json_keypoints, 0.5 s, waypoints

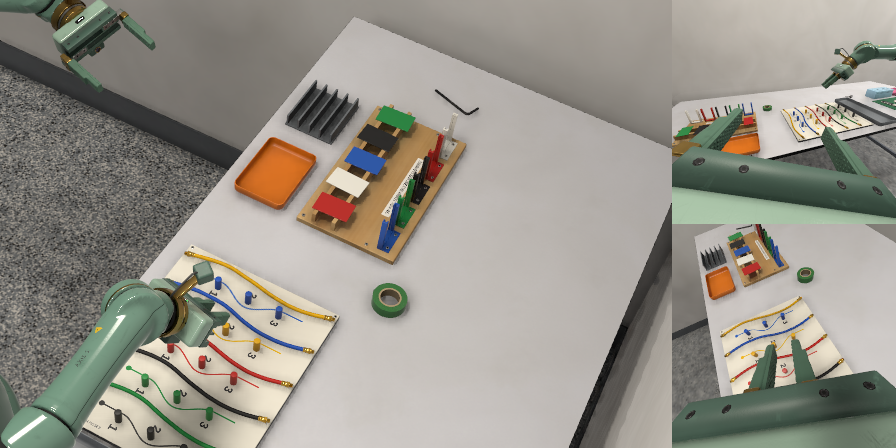R 482 -324 171, 66 28 -69, 42 -91 3, 22. L 491 181 236, 40 -91 -8, -89 -37 -25, 110. Camera 122 -1245 1583, 33 55 -76, 91 -39 11
{"right": {"points": [402.1, -358.0, 254.0, 473.0, -305.0, 170.2, 490.6, -343.0, 171.5]}, "left": {"points": [443.4, 290.8, 245.4, 433.3, 157.2, 219.4, 549.5, 205.3, 252.2]}}

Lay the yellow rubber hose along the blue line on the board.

{"right": {"points": [481.6, -251.1, 214.9, 556.0, -240.5, 119.1, 551.0, -282.1, 119.7]}, "left": {"points": [443.4, 290.8, 245.5, 433.2, 157.2, 219.5, 549.5, 205.2, 252.3]}}
